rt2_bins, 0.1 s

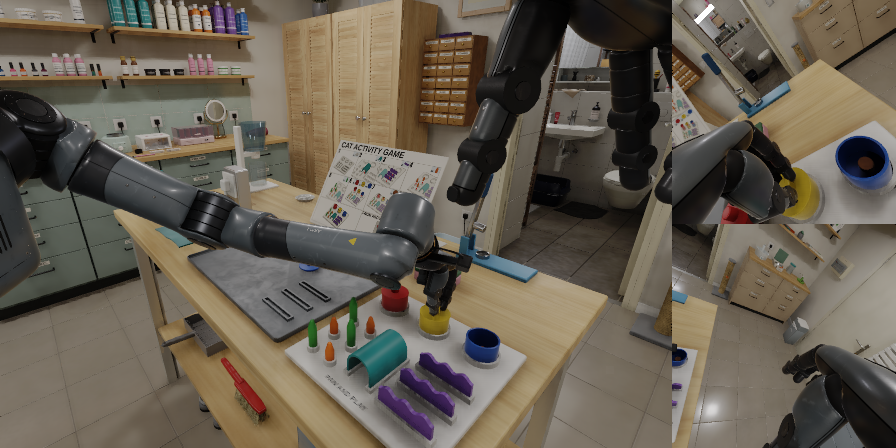R 649 -169 1264, 0 -1 -100, 100 0 0, 96, tips 17 -13 122, 29 106 123, 6 107 125, -18 107 121. L 740 172 934, 2 0 -100, -71 -70 -1, 6, tips 17 -35 123, 24 -56 125, 6 -58 124, -13 -42 57. Camera 493 -353 1319, 11 92 -38, 99 -12 -1

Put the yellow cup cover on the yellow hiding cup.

0 128 128 128 128 128 128 0 128 128 128 128 128 128 128 128 128 128 128 128 128 128 128 128 128 128 255 128 131 130 128 126 128 128 127 128 128 128 128
